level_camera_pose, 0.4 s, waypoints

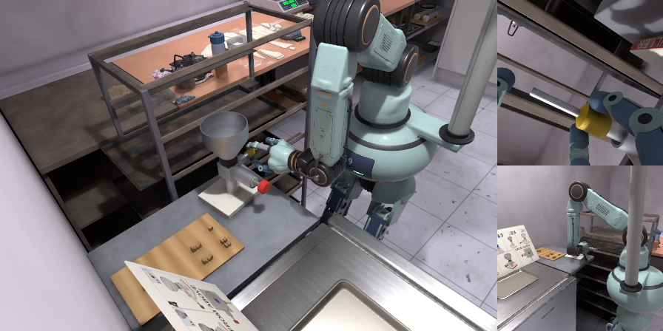R -22 636 808, -72 25 65, -67 -1 -74, 57, tips 0 -69 147, 18 8 151, -18 9 151. Base. Camera 743, -4 65 76, 100 6 0
R494659452428525565433499426057t500500500i500500500m500500500 B500500500

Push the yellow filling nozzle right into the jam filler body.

R491659448428525565433498426041i493499498m507498498
